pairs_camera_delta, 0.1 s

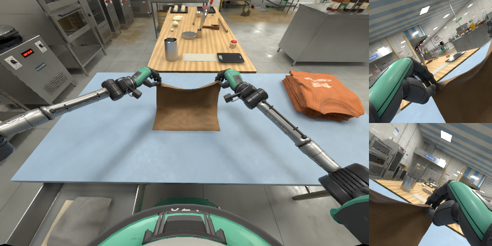R 169 -207 620, -33 -10 94, -15 -98 -16, 0, tips 16 44 122, 21 56 125, 4 55 124, -12 52 122, -28 54 110. L -133 -206 621, 46 5 88, -35 93 13, 0, tips 16 -43 121, 21 -56 124, 4 -56 124, -12 -54 122, -28 -56 110. Base. Head 0 48. Camera 1334, 0 -61 -80

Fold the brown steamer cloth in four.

R: position x=+1 y=-4 z=+12 rotation rx=+0.0 ry=+0.1 rz=+0.0 thumb thumb_x=+1 thumb_y=+9 thumb_z=-4 index index_x=-1 index_y=-8 index_z=-3 middle middle_x=+0 middle_y=-1 middle_z=-1 ring ring_x=+0 ring_y=+0 ring_z=+0 little little_x=+0 little_y=+0 little_z=+0 | L: position x=+0 y=-3 z=+13 rotation rx=+0.0 ry=-0.1 rz=+0.0 thumb thumb_x=+0 thumb_y=-7 thumb_z=-3 index index_x=+0 index_y=+5 index_z=-2 middle middle_x=-1 middle_y=+2 middle_z=-1 ring ring_x=+0 ring_y=+0 ring_z=+0 little little_x=+0 little_y=+0 little_z=+0 | base forward=+0 left=+0 turn_left=+0.0
